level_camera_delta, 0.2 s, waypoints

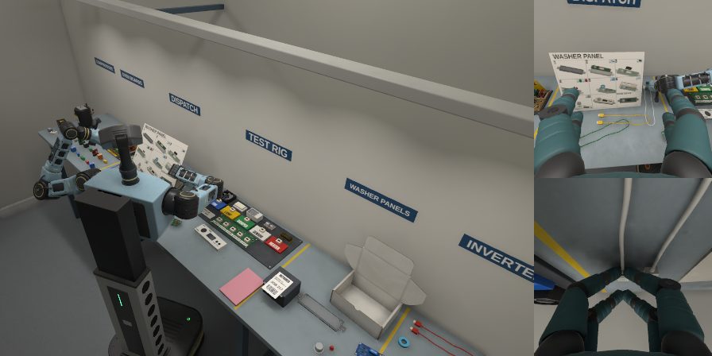R -339 1194 1597, 46 79 42, -67 0 74, 1, tips 18 -9 129, 19 8 129, -19 5 131, -19 -6 131. L -725 845 1512, 64 50 59, 69 -5 -72, 112, tips 19 66 131, 19 -66 131, -19 -66 131, -19 66 131. Base. Camera 1219, 3 57 82, 100 -5 0

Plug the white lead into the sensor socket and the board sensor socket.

R500500500500500500499t500521487i500469478m500465473r500534474 L500500500 B500500500
